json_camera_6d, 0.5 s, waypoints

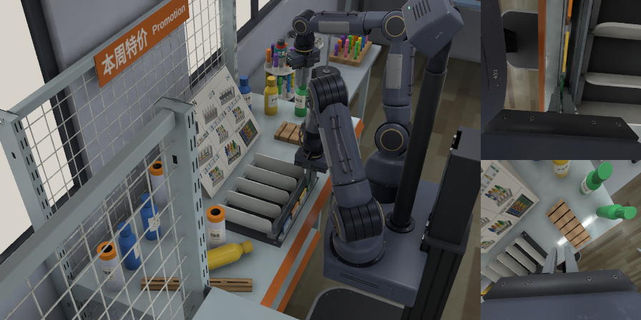R 216 -276 1913, 2 78 63, 87 -32 37, 14. L 240 75 1857, 2 77 63, -90 -26 35, 3. Base. Camera 1278, -2 -77 -64
{"right": {"position": [0.216, -0.276, 1.913], "rotation": [-0.494, -0.540, 0.681, 0.869, -0.325, 0.373], "gripper": 0.014}, "left": {"position": [0.240, 0.075, 1.857], "rotation": [-0.438, 0.578, -0.689, -0.898, -0.264, 0.351], "gripper": 0.003}, "base": [0.000, 0.000, 0.000]}

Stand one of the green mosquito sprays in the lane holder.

{"right": {"position": [0.216, -0.277, 1.913], "rotation": [-0.494, -0.543, 0.679, 0.869, -0.325, 0.373], "gripper": 0.014}, "left": {"position": [0.239, 0.060, 1.844], "rotation": [-0.439, 0.577, -0.689, -0.898, -0.264, 0.350], "gripper": 0.014}, "base": [0.000, 0.000, 0.000]}
